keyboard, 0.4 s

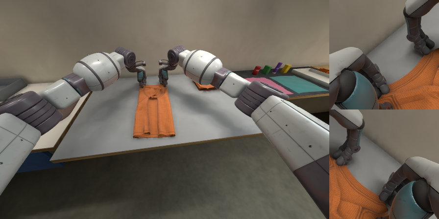R -9 406 749, -6 100 -7, -39 4 92, 32, tips 21 32 153, 30 84 154, 6 84 154. L -162 407 729, 6 100 -5, -12 -4 -99, 19, tips 22 -40 151, 30 -77 153, 6 -81 154. Base. Head -8 42. Camera 1228, 0 67 74, 100 0 0

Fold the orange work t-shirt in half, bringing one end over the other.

R> d1 r1 s3 x32 thumb 2 24 -7 index 0 -16 -5 middle 0 -9 -3 L> a1 s3 x19 thumb 1 -13 -4 index 0 9 -2 middle 0 6 -1
